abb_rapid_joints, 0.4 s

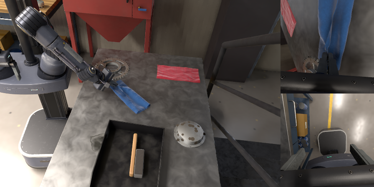R joints -42 31 8 82 -17 84 54, 372 59 245, 0 0 -100, 0 -100 0, 110. L joints -22 44 -78 128 -41 25 34, 192 515 38, -41 57 -71, 42 -58 -70, 2. Torso joints 519. Camera 1137 570 903, -71 7 -70, 5 100 4
T_ROB_R: MoveAbsJ [-42.2,30.6,7.9,81.9,-17.0,83.8,53.7], vmax, fine, tool0;
T_ROB_R: g_MoveTo 110.0;
T_ROB_L: MoveAbsJ [-22.4,43.6,-77.9,127.6,-40.8,25.1,33.5], vmax, fine, tool0;
T_ROB_L: g_MoveTo 2.2;
Set_torso [518.6];

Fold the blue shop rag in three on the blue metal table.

T_ROB_L: MoveAbsJ [-23.9,45.1,-78.3,128.6,-40.6,25.4,34.7], vmax, fine, tool0;
T_ROB_L: g_MoveTo 0.0;
